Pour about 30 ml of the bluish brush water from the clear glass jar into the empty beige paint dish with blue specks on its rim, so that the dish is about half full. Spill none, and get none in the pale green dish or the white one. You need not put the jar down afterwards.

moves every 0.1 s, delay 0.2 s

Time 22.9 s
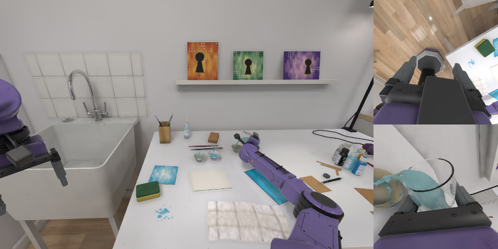C524 R599615453544515588540409495079e591600322 L413573313500600500569500573094e432535233

R498498500500500499500
R497499500501500507500
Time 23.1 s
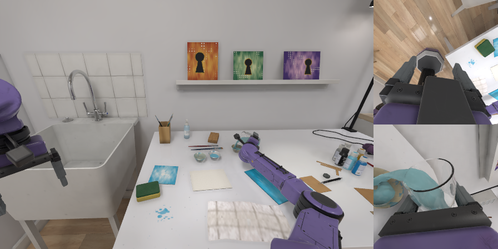C524 R599615453545514588539408495079e591600322 L413573313500600500569500573094e432535233

R496500500502500515500
R496501500503500522500
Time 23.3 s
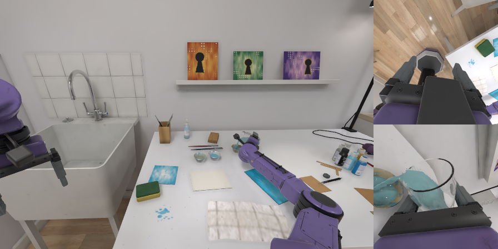C524 R599615453545514588538408495079e590600322 L413573313500600500569500573094e432535233

R498501499504500525500
R500501498503500525500
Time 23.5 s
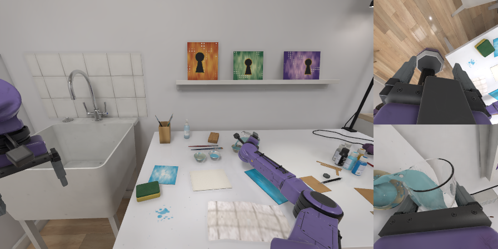C524 R598615453544516588544410494079e590600322 L413573313500600500569500573094e432535233

R502500497503500524500
R505499495503500523500
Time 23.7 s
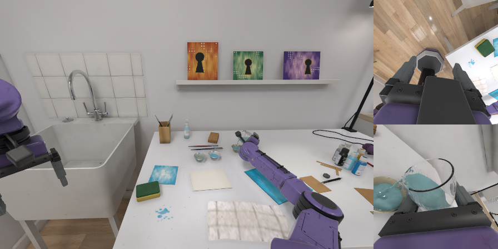C524 R598615453541520589555417493079e590601321 L413573313500600500569500573094e432535233

R509498493503500523500
R513498491504500523500
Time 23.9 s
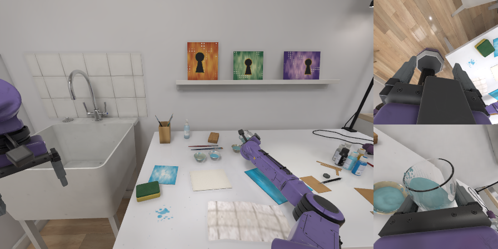C524 R598616453538524589566425491079e591602321 L413573313500600500569500573094e432535233

R515497490504500522500
R517496489504500522500e503516488
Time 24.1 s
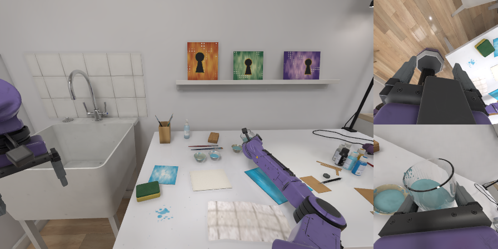C524 R599616452535527590575435490079e591604319 L413573313500600500569500573094e432535233

R518496488503500522500
R518496488503500523500
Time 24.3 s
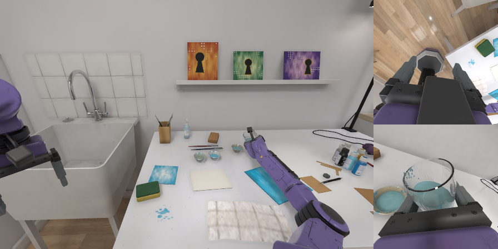C524 R602616450532530590583445489079e592606317 L413573313500600500569500573094e432535233

R517496488503500523500
R515496489503500523500
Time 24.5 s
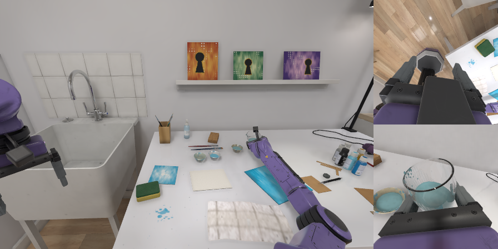C524 R604615449528532591589456488079e592609315 L413573313500600500569500573094e432535233

R514496490503500522500
R510496493503500520500
